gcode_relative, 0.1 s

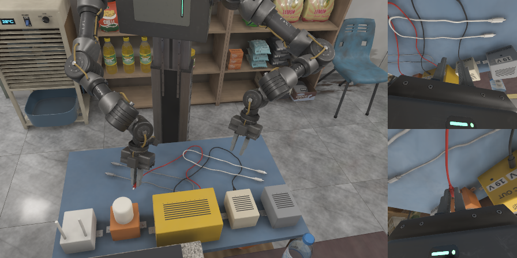R 604 -2 76, 39 -2 -92, 24 97 8, 10. L 442 348 140, 34 -16 -93, 43 90 0, 28. Base. Camera 1202 229 937, -73 -5 -69, -12 99 6

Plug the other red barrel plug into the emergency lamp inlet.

T1 G91 G1 X8.3 Y-9.0 Z-4.8 A-1.2 B0.3 C7.8 S0.4
